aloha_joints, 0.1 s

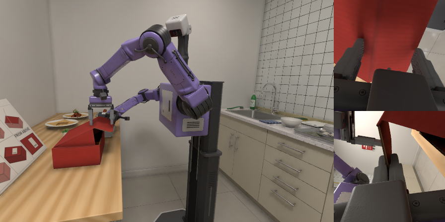R joints 73 75 83 120 21 -49 -37, 418 -99 144, 9 100 3, 34 0 -94, 6. L joints 145 9 45 99 -13 -75 -16, 455 34 171, 0 0 -100, -100 0 0, 80. Torso joints 707. Base. Camera 387 890 379, -28 -94 -18, -96 28 3
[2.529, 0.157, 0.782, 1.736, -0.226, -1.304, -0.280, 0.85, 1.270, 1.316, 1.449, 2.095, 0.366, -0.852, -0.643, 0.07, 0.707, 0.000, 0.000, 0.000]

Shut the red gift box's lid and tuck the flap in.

[2.555, 0.162, 0.794, 1.721, -0.194, -1.346, -0.274, 0.85, 1.271, 1.318, 1.450, 2.095, 0.364, -0.854, -0.648, 0.00, 0.707, 0.000, 0.000, 0.000]
